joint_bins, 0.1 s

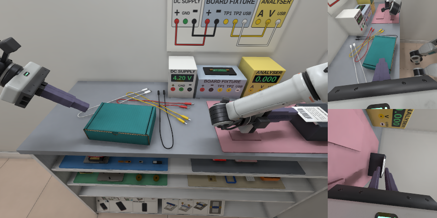R joints 105 25 -143 95 -119 115 63, 488 -451 934, 10 -98 -14, -1 -14 99, 18. L joints 58 52 -34 87 -76 90 -50, 521 222 977, 12 -69 -71, -99 -17 0, 0. Torso joints 300. Base. Camera 154 -5 1277, 75 -5 -66, -7 -100 0

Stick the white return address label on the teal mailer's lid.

129 131 126 128 125 125 127 35 128 128 128 128 128 128 128 0 128 128 128 128
